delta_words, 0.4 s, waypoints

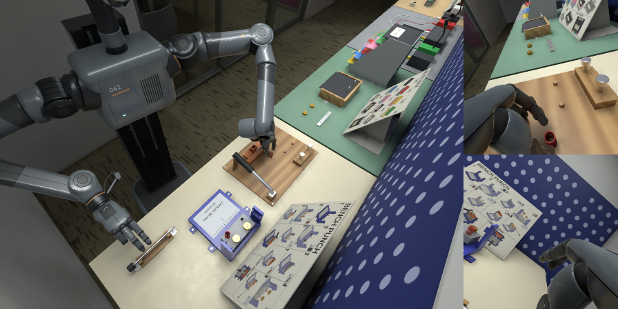R -266 735 223, 37 87 -33, 65 -50 -58, 96, tips 17 -13 122, 29 106 123, 6 107 125, -13 40 67. L 205 831 642, 28 93 -25, -47 -9 -88, 16, tips 17 -23 123, 26 -69 125, 6 -44 75, -13 -40 67. Base. Camera 874, 3 80 59, 100 -4 0

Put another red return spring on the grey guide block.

R right 0t500500500i500500500m500500500r500500500 L right 3 down 18 near 2 tipaway 0 open 1t500500500i500500500m500500500r500500500 B500500500
